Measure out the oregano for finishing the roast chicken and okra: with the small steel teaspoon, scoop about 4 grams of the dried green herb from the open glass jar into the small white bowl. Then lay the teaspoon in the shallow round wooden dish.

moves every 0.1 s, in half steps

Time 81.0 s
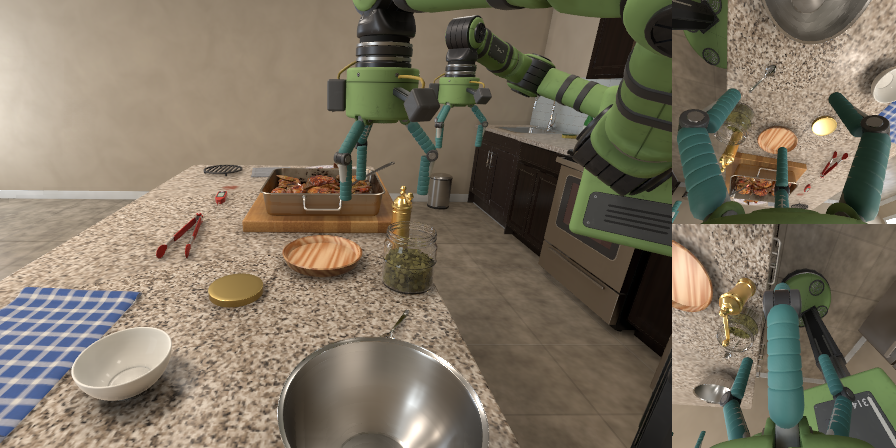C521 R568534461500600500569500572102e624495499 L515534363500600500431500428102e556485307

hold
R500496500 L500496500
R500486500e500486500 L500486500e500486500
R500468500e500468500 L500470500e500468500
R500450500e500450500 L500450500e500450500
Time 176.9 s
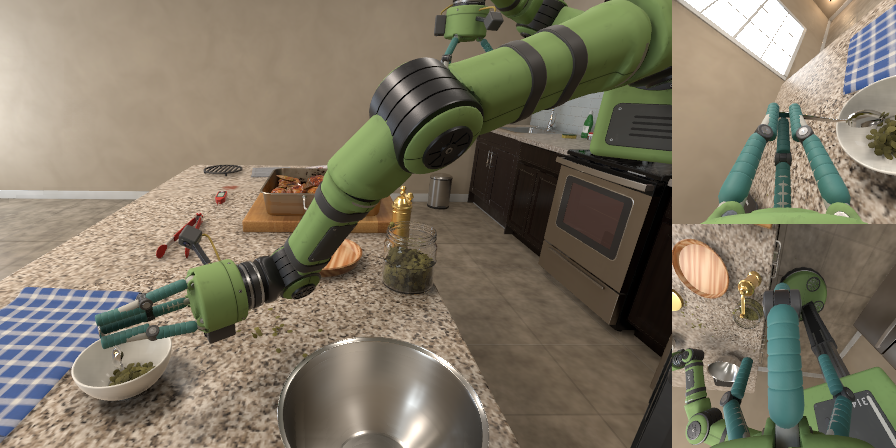C521 R567502461500600500569500572102e624463499 L440566334417504444450541576015e523509343

L572436536529458481500
L590420545535448475500
L603412554541442471500
L612414560542440467500
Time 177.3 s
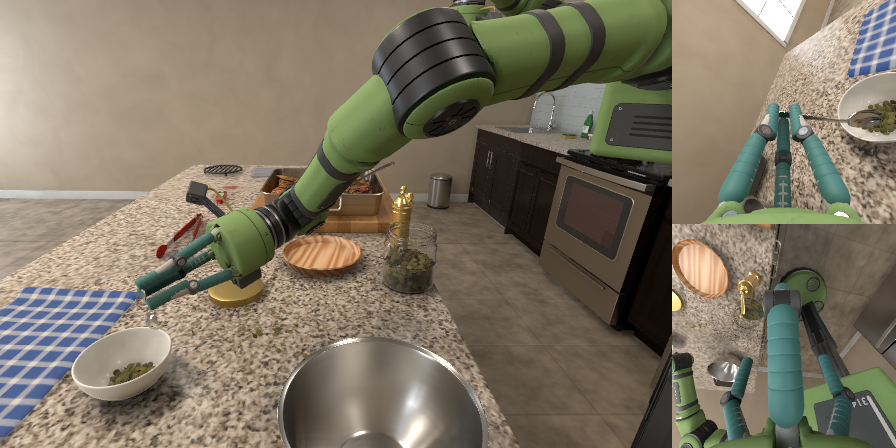C521 R568502461500600500569500572102e624463499 L452556340434523428437535569015e523499337

L618422566541442464500
L617442570537446465500e489460517
L616462572530452466500e483450534
Re500500500 L618478577525454467500e479436554
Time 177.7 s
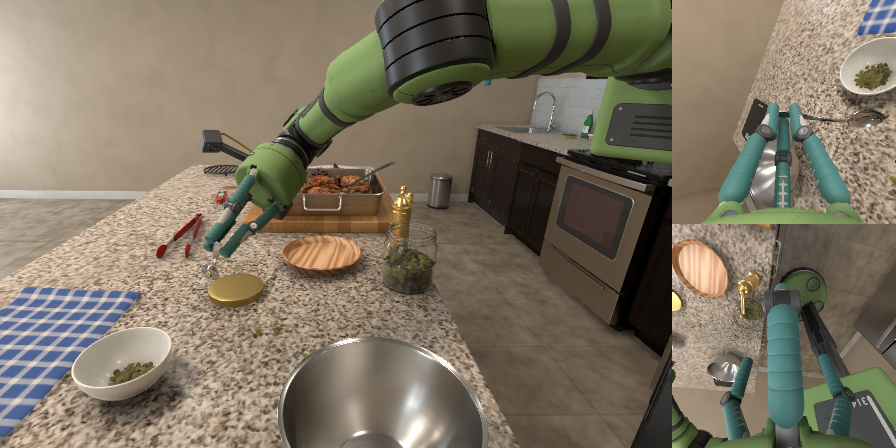C521 R568502461500600500569500572102e624463499 L469546350462548421425534557015e522492338

L630486586524454464500e481424566
L641490592522450464500e484426571
L649494597523448462500e486442570
L653496599523446462500e490464560
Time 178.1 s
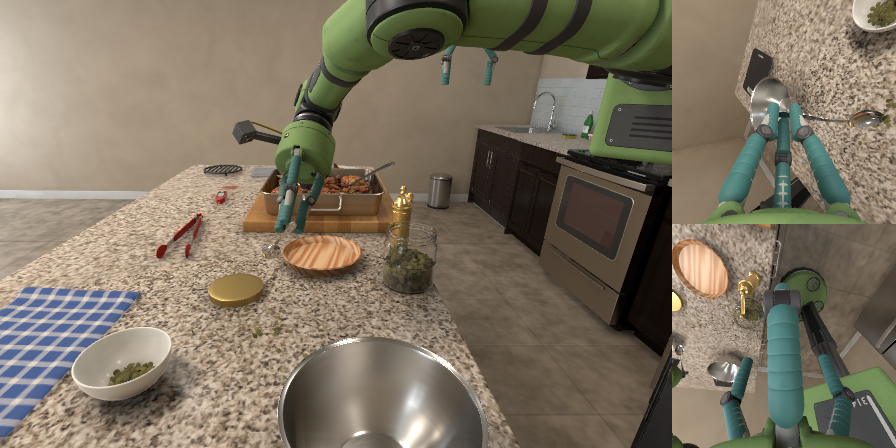C521 R567502461500600500569500572102e624464498 L486544361487561422421541545015e519482348

L654498601526446461500e493482547
L653500603526446461500
L653500603526446461500
L653498605524446460500
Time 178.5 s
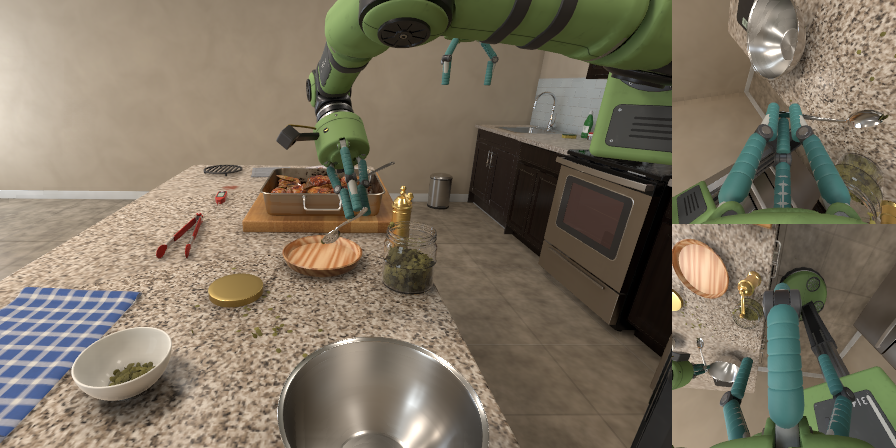C521 R568502461500600500569500572102e624464498 L512544378524570433420554528015e518480354

L649496604521444457500
L645496604517442455500e496520522
L637494606514438452500e496524522
L627496604510436450500e497528520
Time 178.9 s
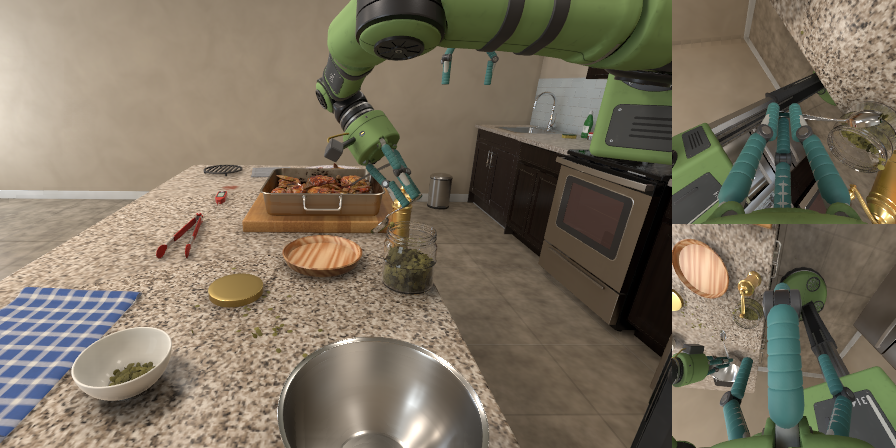C521 R568502461500600500569500572102e624463498 L534544394556567452428569512015e518483357

L615502602507438449500
L596512592499444452500
L569530578492454459500
L540548562487466465500
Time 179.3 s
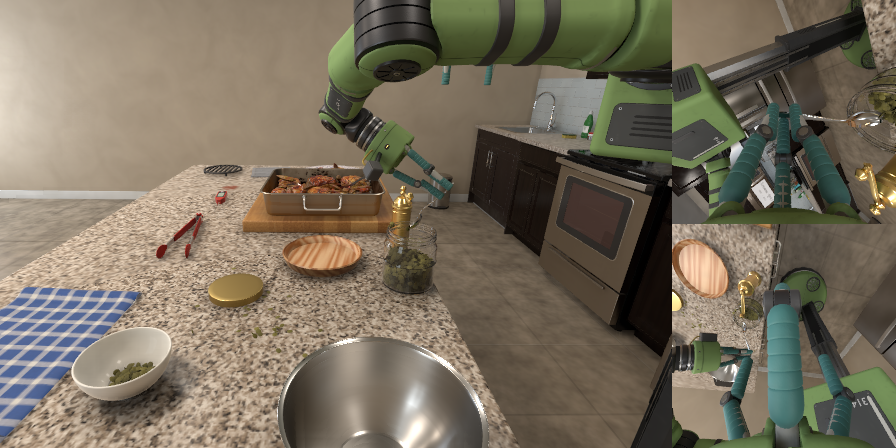C521 R568502461500600500569500572102e624463499 L550545408582550473447584494015e517489360

L515564546483478472500
L497570535483488478500
L487568527485496484500
L484562524487498489500
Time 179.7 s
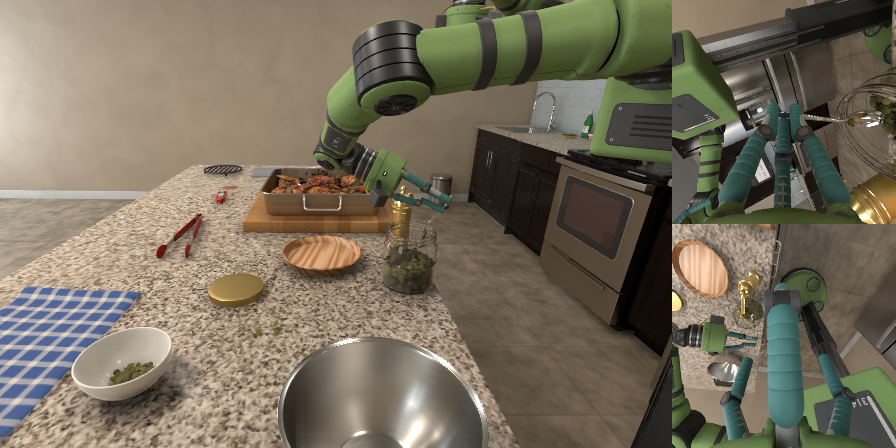C521 R567502461500600500569500572102e624463499 L551554414591536478460590482015e518499369

L483552523492500493500e516540560
L483544521496500499500e514528552
L484534520503500503500
L485528518509502510500
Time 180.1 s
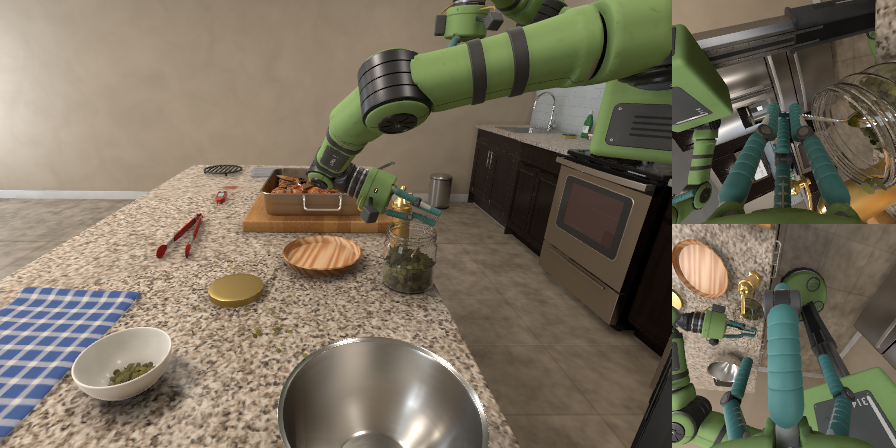C521 R568502461500600500569500572102e624463499 L549561418592532476463590479015e521505378

L486522514516502515500
L490518509522504521500
L495512502529508526500
L501508492531516531500
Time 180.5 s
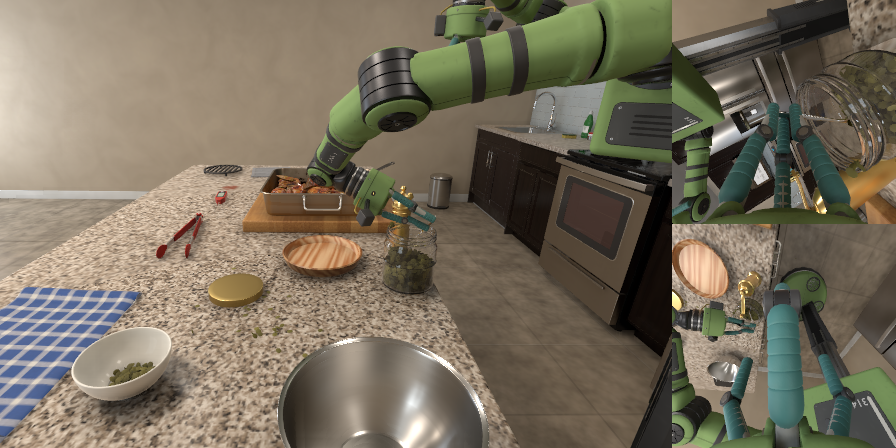C521 R567502461500600500569500572102e624463499 L547565420588543478454588488015e520503377

L506504483534524534500
L509502476533532538500
L511500470533538542500e488444453
L511500466531540544500e491446456
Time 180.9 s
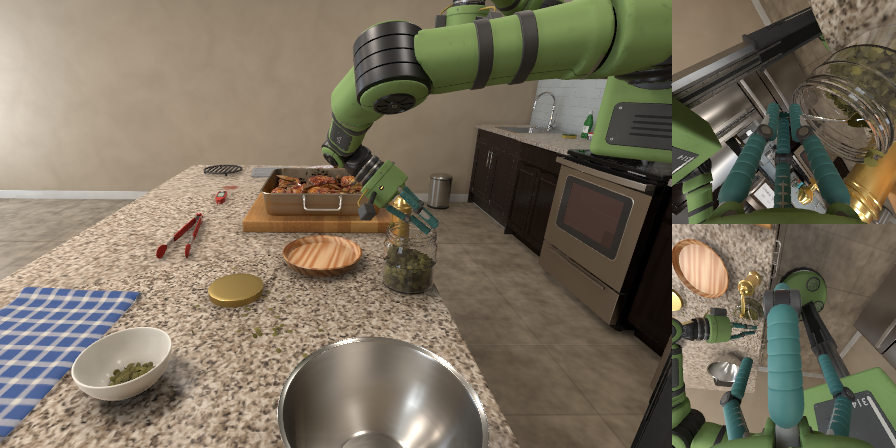C521 R568502461500600500569500572102e624463499 L548566417574563476438578511015e518497370

L510500463530542546500e494448455
L508500462530542546500e496452454
L504500461530542546500
L502502460532542546500
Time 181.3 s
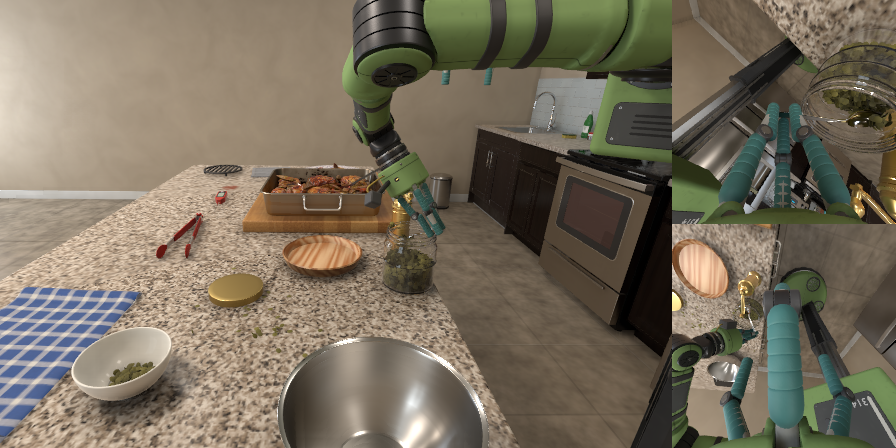C521 R568502461500600500569500572102e624463499 L549566412554580473427560534015e517489363

L499504463532540546500
L496508464534538547500
L493510467536534546500
L492510471539530545500
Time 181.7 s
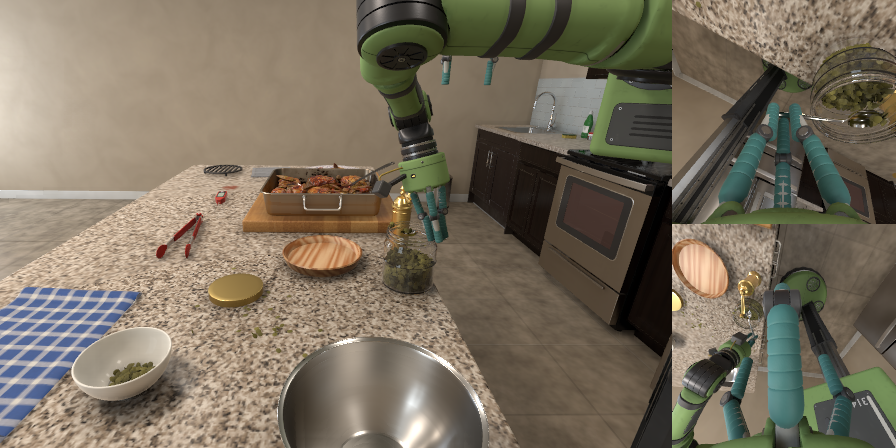C521 R568502461500600500569500572102e624463499 L549567405523596481426530560015e518485354

L490510475543528540500
L491506479540524535500
L490504486533518525500
L493502491523512517500
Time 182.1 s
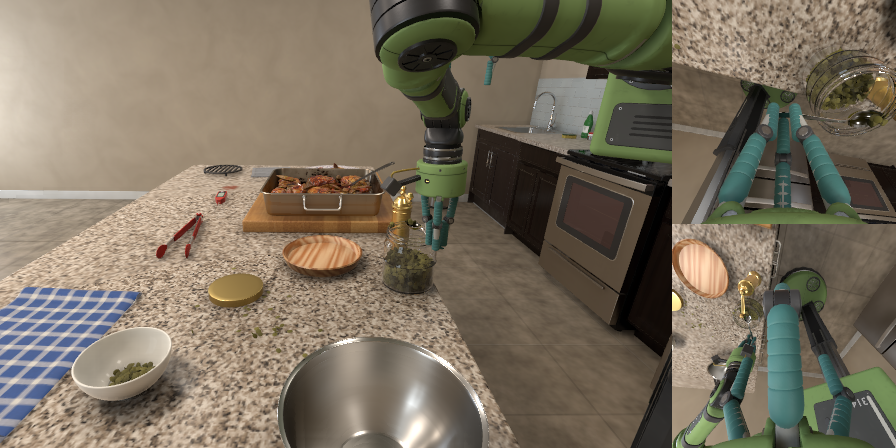C521 R568502461500600500569500572102e624463499 L548568401503600501432501573015e521486341

L495500496514506509500
L498500499
hold
hold
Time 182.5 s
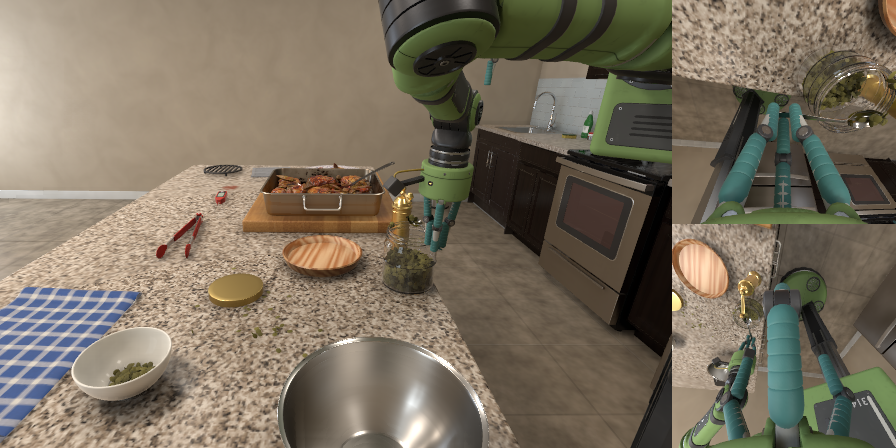C521 R568502461500600500569500572102e624463499 L547568401499600507434494575015e522487337

hold
hold
hold
L492498493
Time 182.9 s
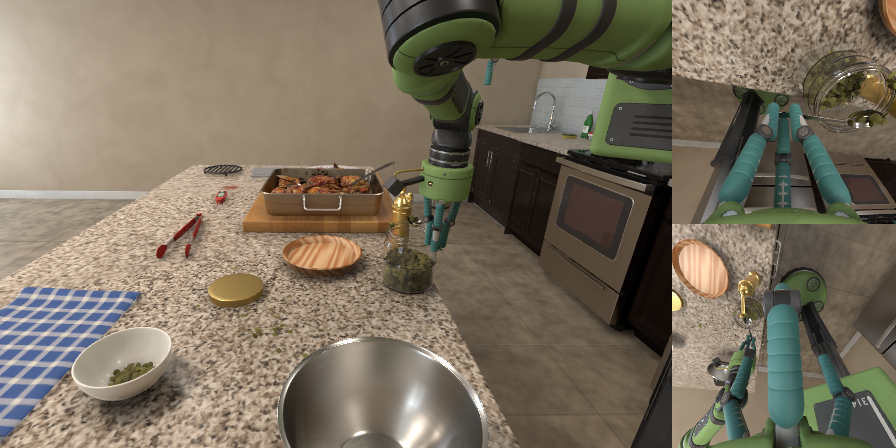C521 R568502461500600500569500572102e624463499 L547568401499600507434494575015e522487337

L482496487
L463492473
L448490461499498502500
L430486448
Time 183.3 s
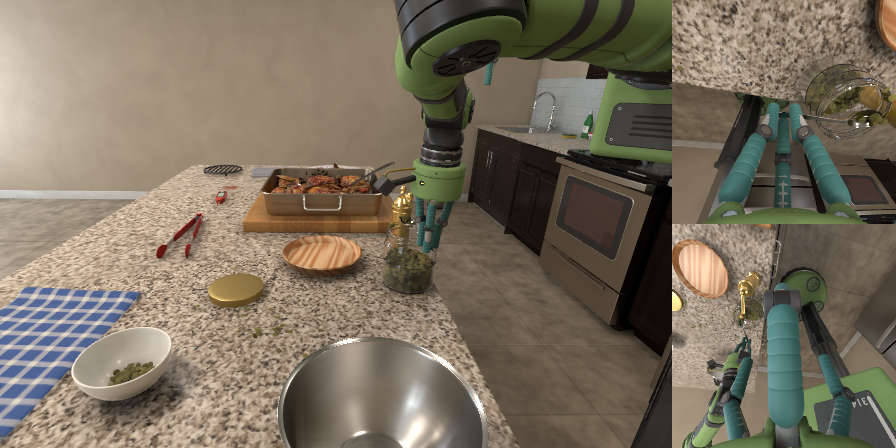C521 R568502461500600500569500572102e624463499 L543567398499600506434494575015e525487331

L417484436499496502500
L407482430499494502500
L401482424499492504500
L398484420499488504500
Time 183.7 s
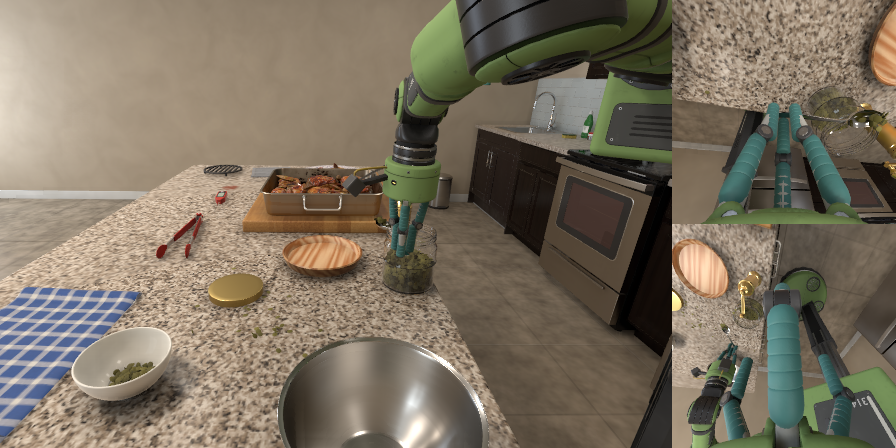C521 R568502461500600500569500572102e624463499 L530565388498600506432494573015e533489317

L398488419497484503500
L400492419497478503500
L402494420497476503500
L403496423497474503500
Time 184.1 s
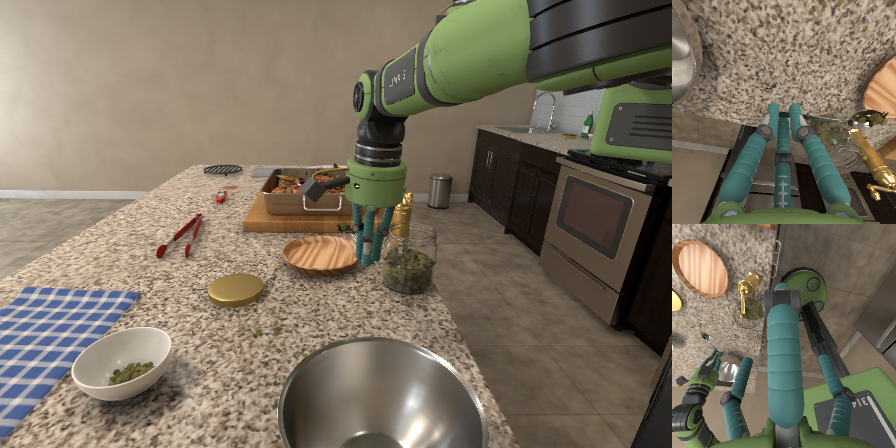C521 R568502461500600500569500572102e624463499 L512563374495600505424494565015e540490309

L406498421497472503500
L405500423497470503500
L405500423499470504500
L404500427499470504500
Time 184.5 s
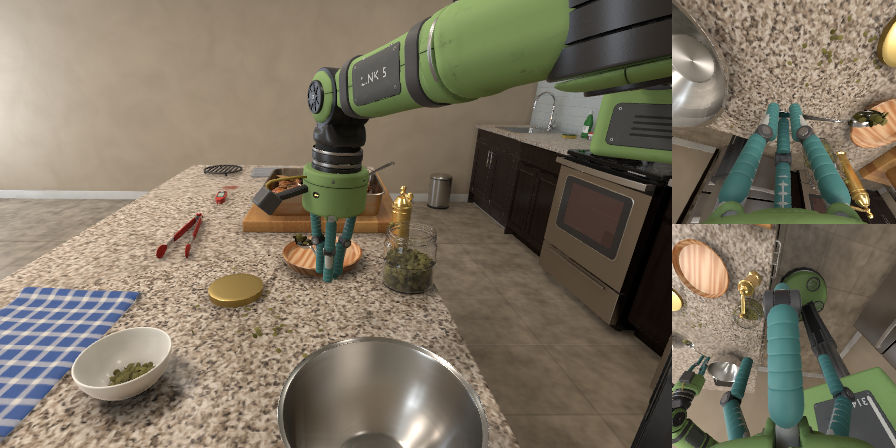C521 R568502461500600500569500572102e624463499 L498563363494600502415493552015e543490307

L404500427499470504500
L405502430497470503500
L404504432497470503500
L407510435497468503500
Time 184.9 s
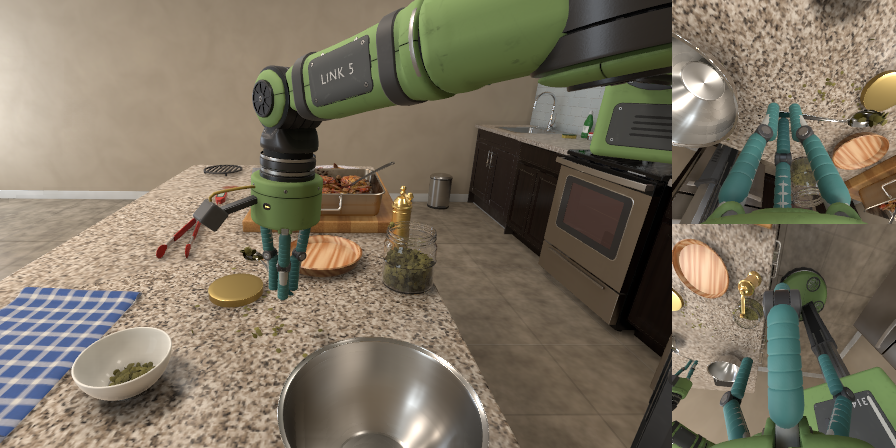C521 R568502461500600500569500572102e624463499 L483563352493600500408493538015e541490309

L409518436497468503500
L413532441497464501500
L418544445497462501500
L422556451495460502500
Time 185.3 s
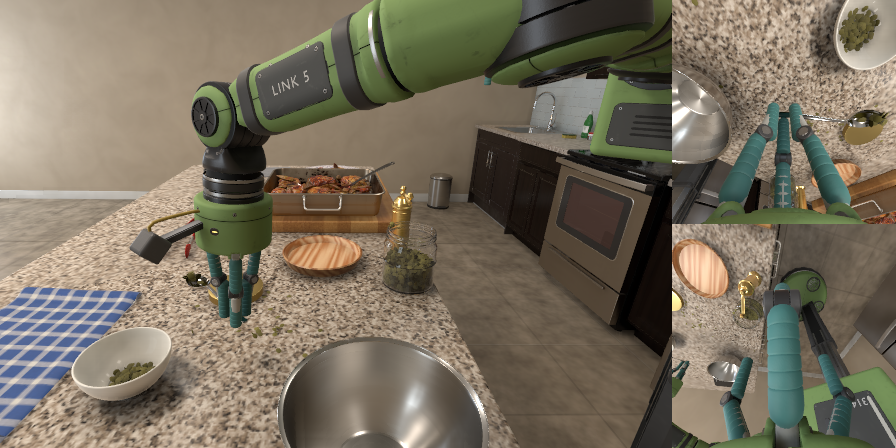C521 R568502461500600500569500572102e624463499 L472567344493600498403494523015e535489315

L425562456492460503500e444506575
L429564460489464502500
L434558464482468502500
L442544467472478500500
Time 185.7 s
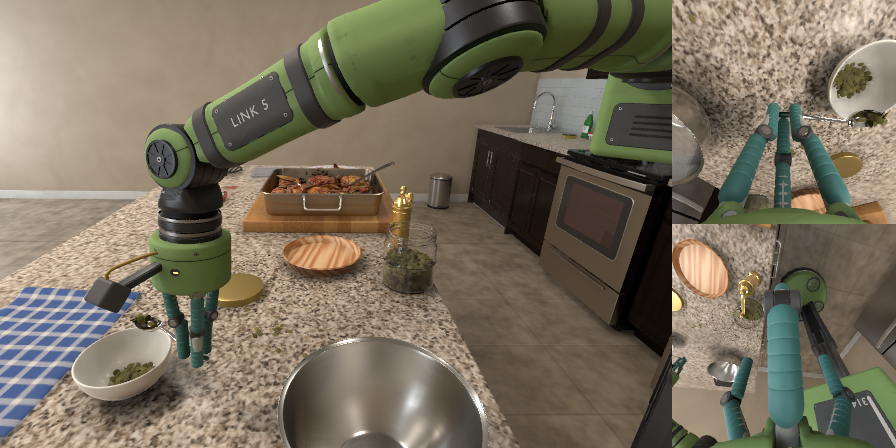C521 R568502461500600500569500572102e624463499 L460576337493599492400494504015e527491328

L451530471462490498500
L460512476450504496500
L467498479440516494500
L472486483430528493500
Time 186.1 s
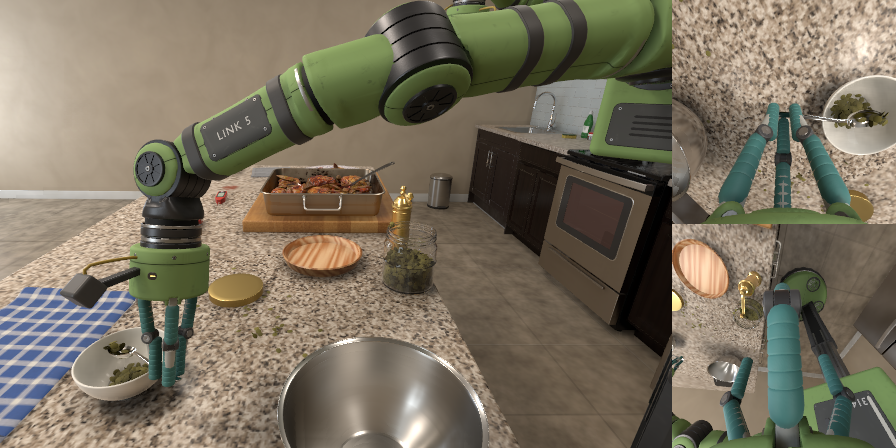C521 R567502461500600500569500572102e624463499 L453580332495594466400497504015e520498345

L475478486425536495500e489540586
L476472489422542496500e499530559
L476470491422548498500e502524535
L474472495424552503500e500516517
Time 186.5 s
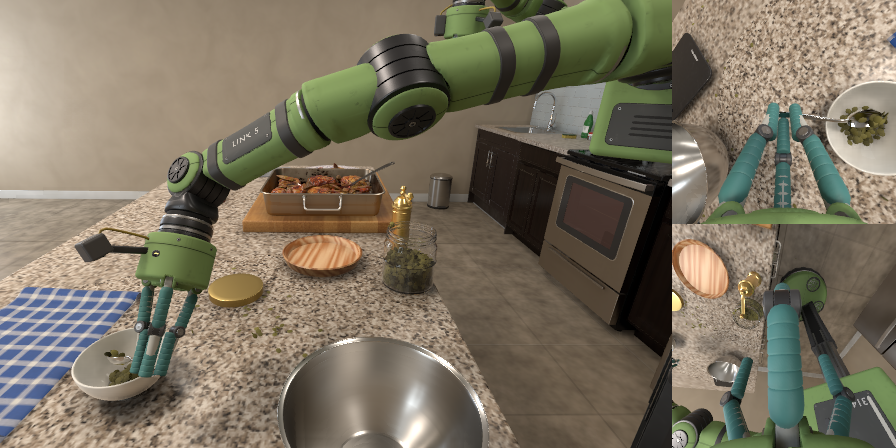C521 R567502461500600500569500572102e624463499 L449576331486573433404505526015e519503356

L472472496426556504500e504514501
L470474499429560507500e505514487
L471474502431562508500e507518477
L472476506434564511500e509516471
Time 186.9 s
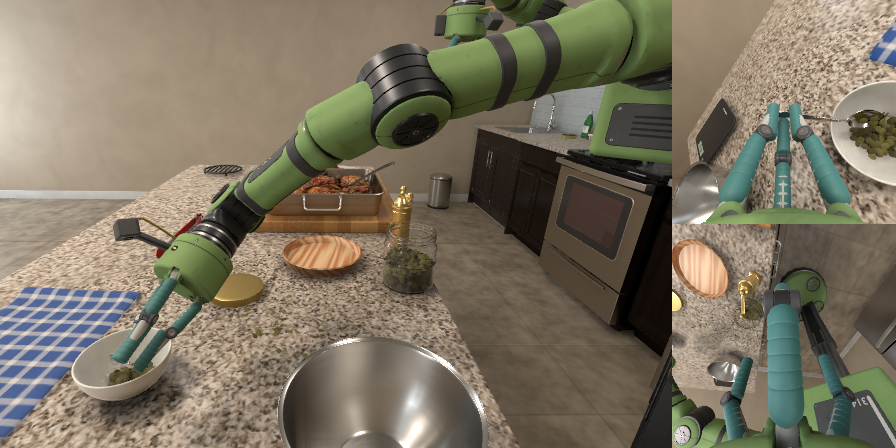C521 R568502461500600500569500572102e624463499 L445572330461544419415517550015e520505356

L471476508437566513500e509518465
L473478509442566512500e511516459
L474482512446566512500e516518453
L479484511453560510500
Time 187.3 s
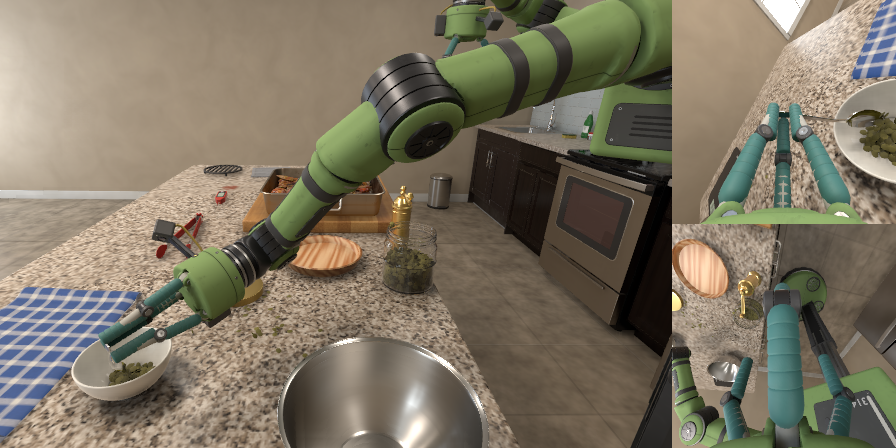C521 R568502461500600500569500572102e624463499 L441569332432516428435531569015e521508350

L482488513460552509500
L486490510470540506500e512510468
L490492509479530505500
L494488504489518502500
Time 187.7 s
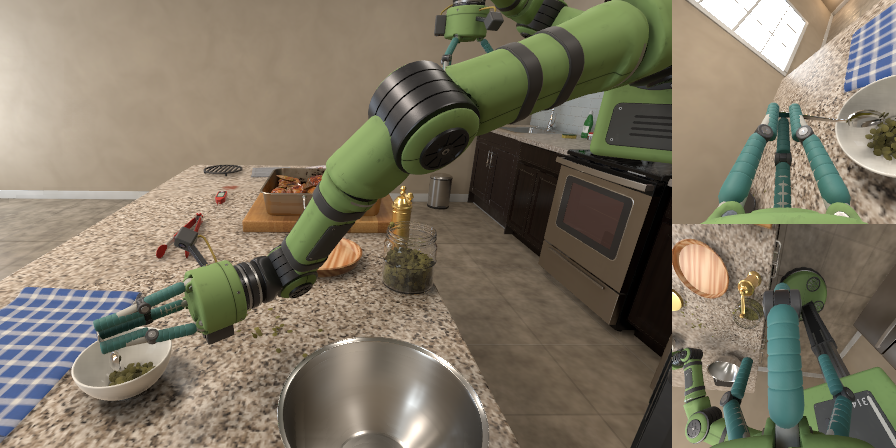C521 R568502461500600500569500572102e624463499 L439567333418503443449541576015e523510345

L497486503493510502500
L499498502
L500514500
L500514500
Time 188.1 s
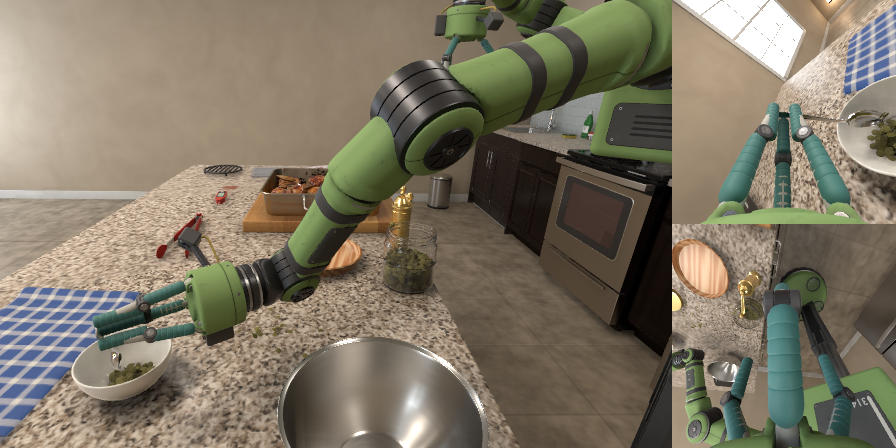C521 R568502461500600500569500572102e624463499 L439567333416502446451542576015e524510343

L500506500
L500496500
hold
hold
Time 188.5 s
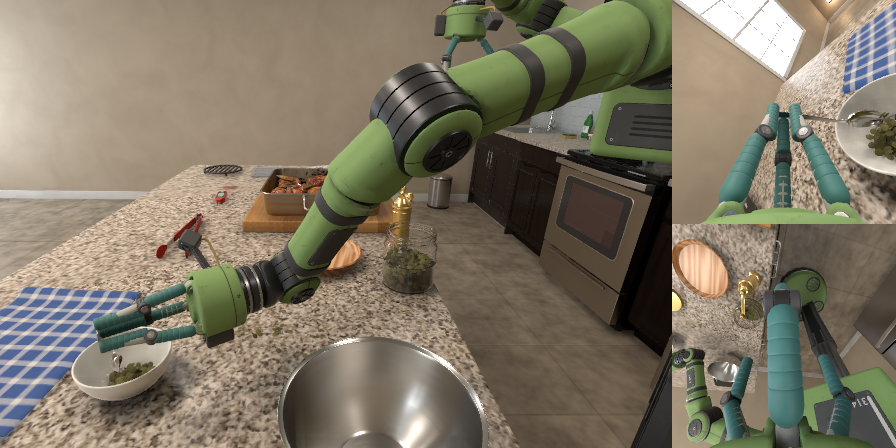C521 R567502461500600500569500572102e624463499 L439567333416502446451542576015e524510344

hold
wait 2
L507492511504498500500
L516484525510494497500
L533470549519488494500
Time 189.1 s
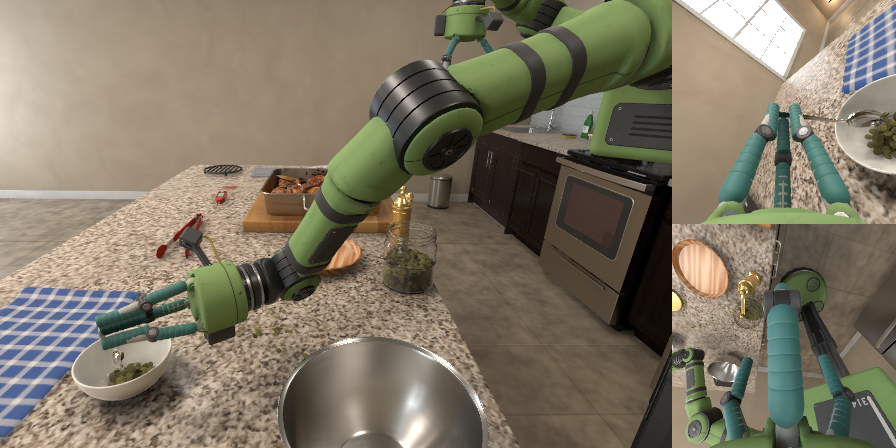C521 R567502461500600500569500572102e624463499 L440567335417503445451541577015e524509343

L547460569528482494500
L560452591536478490500
L567450605541474488500
L574460616545474483500
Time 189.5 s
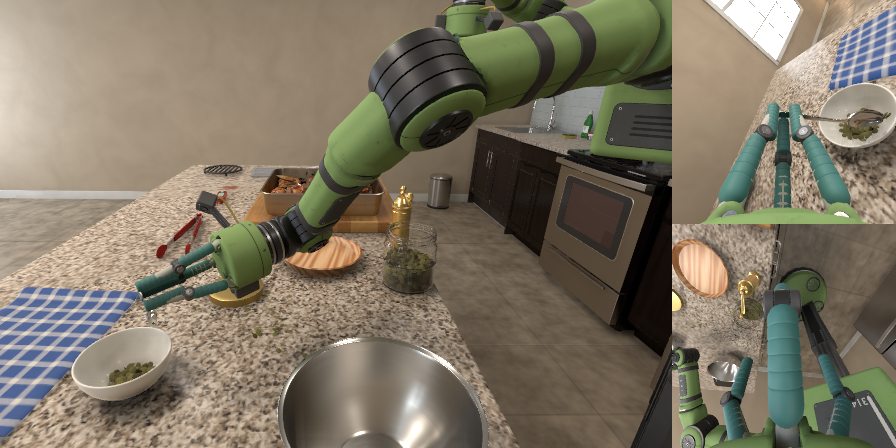C521 R568502461500600500569500572102e624463499 L448560346423517439445531578015e522503341

L576474621548474480500e485468529
L578492626550476476500e485478539
L579508630551478472500
L579518635553480469500
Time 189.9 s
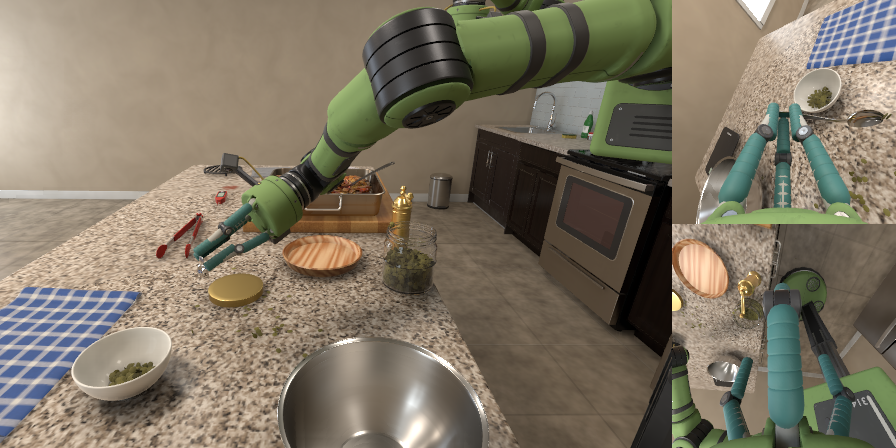C521 R568502461500600500569500572102e624463499 L458557362433538436439519577015e520499345

L579526637553482467500
L578528639554484465500
L577530641555486463500
L575530640554490460500
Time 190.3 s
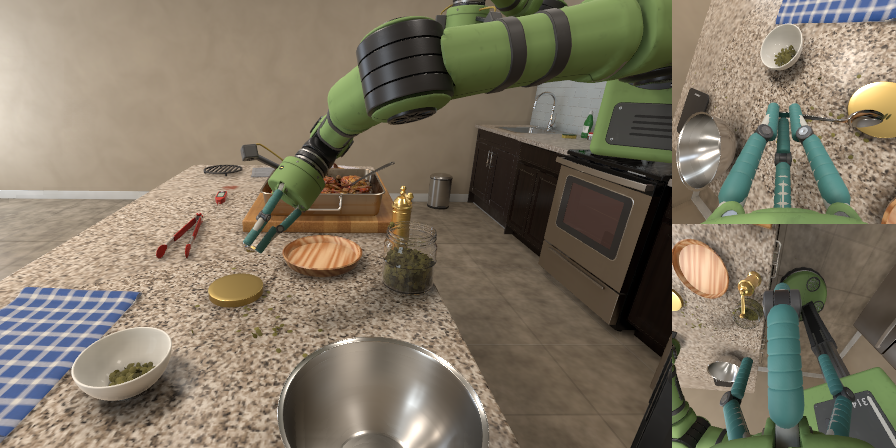C521 R568502461500600500569500572102e624463499 L469561383447565445434509574015e519499353

L575534642554492459500
L573540641553496456500e497510546
L570548642551498455500
L569560640549500455500
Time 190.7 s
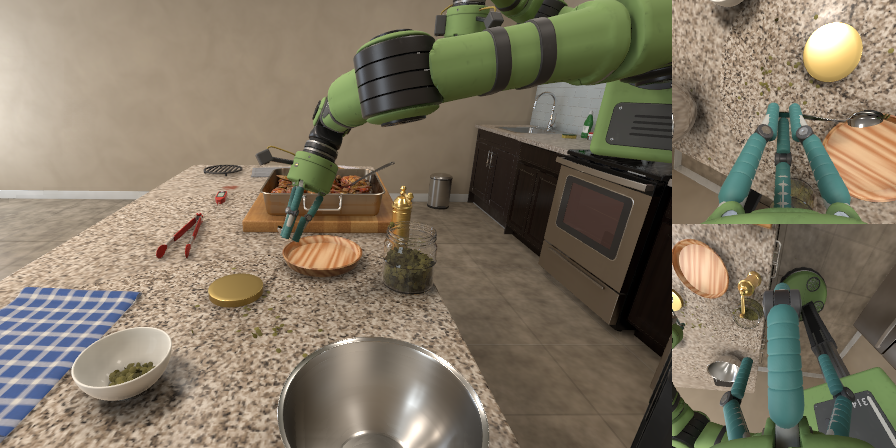C521 R568502461500600500569500572102e624463499 L482567407469589467432503573015e519501360

L565572638547504454500
L561582628544506457500
L553586614540506462500
L539586588530506471500
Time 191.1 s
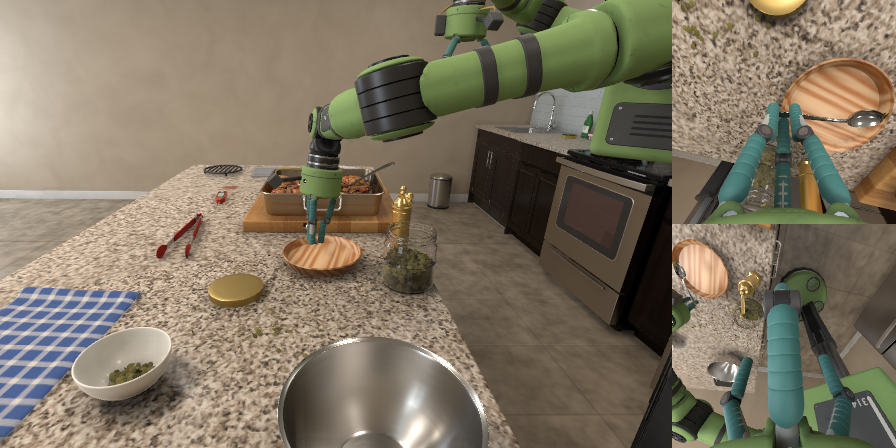C521 R568502461500600500569500572102e624463499 L491577425489599488433502575015e520507369

L528582562522504481500
L514574535
L507564515
L502548505503500499500
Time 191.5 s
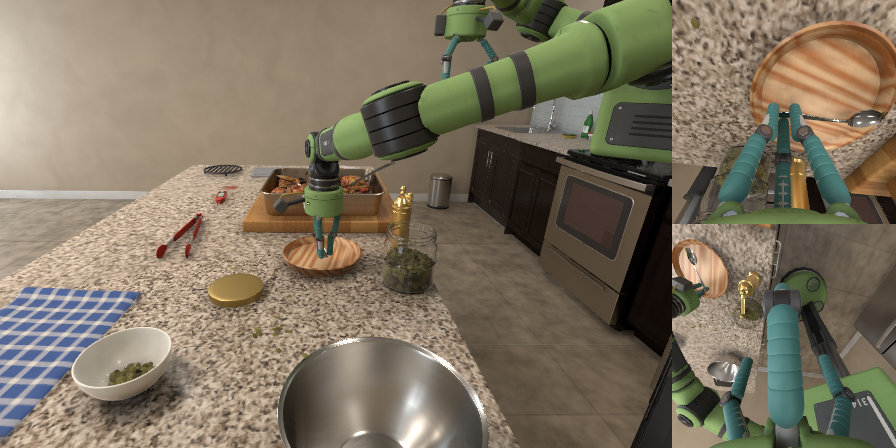C521 R568502461500600500569500572102e624463499 L495591435500600500435500576015e523514374

L502534501
L500522500
L500514500
hold
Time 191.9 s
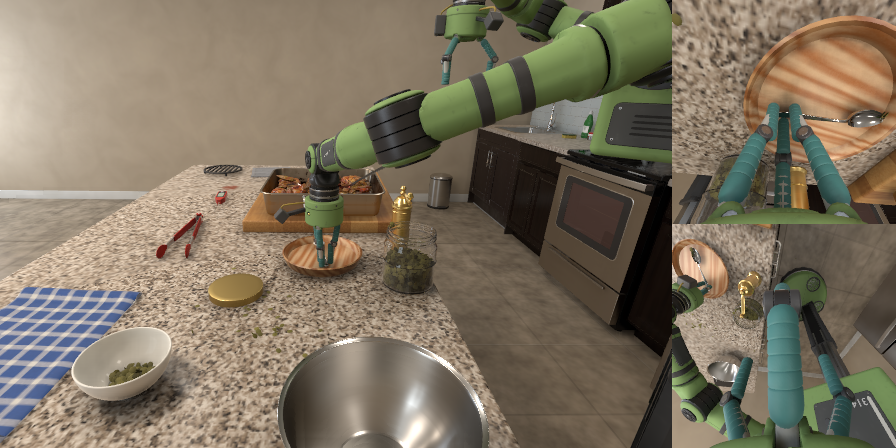C521 R568502461500600500569500572102e624463499 L495595436500600500435500576015e524516376

hold
hold
hold
L500500500500500500512
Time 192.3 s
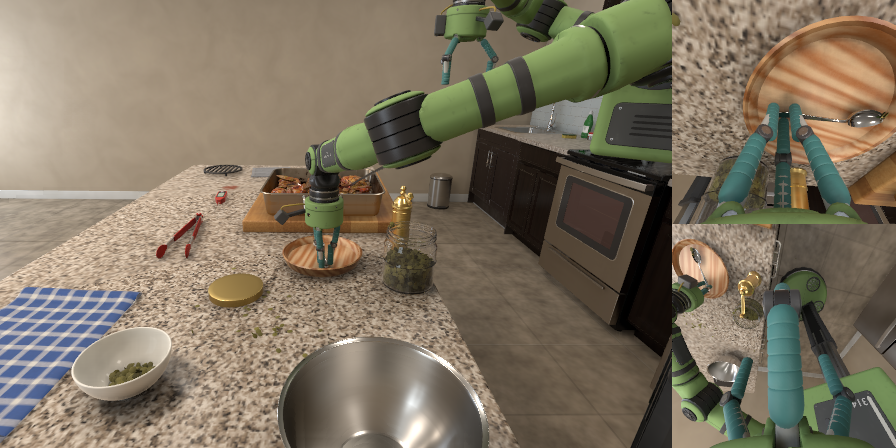C521 R568502461500600500569500572102e624463499 L495596436500600500435500576015e524516376

hold
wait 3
L500498500
L500492500
L500482500
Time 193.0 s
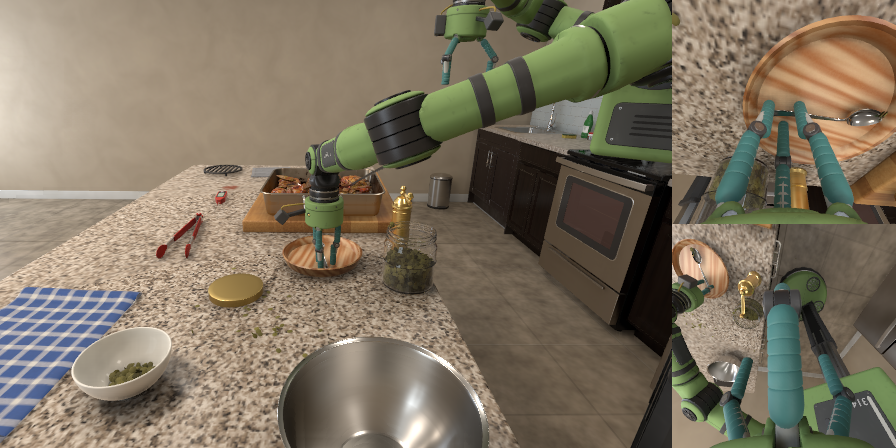C521 R568502461500600500569500572102e624463499 L495596436500600500435500576027e524516376

L500456500500500500513e488474487
L500424500
L500390500500500500540
L501370498500500500530
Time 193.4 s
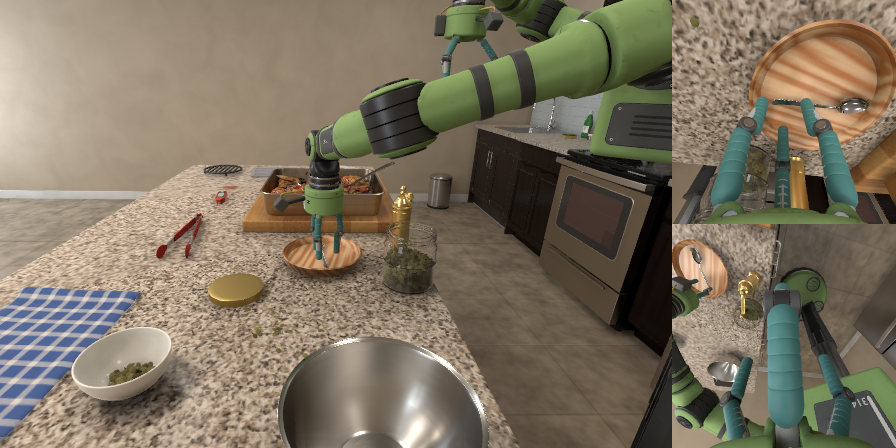C521 R567502461500600500569500572102e624463499 L495586436500600500435500576052e522512373

L501368498
L501380498
L500410500
L498446499
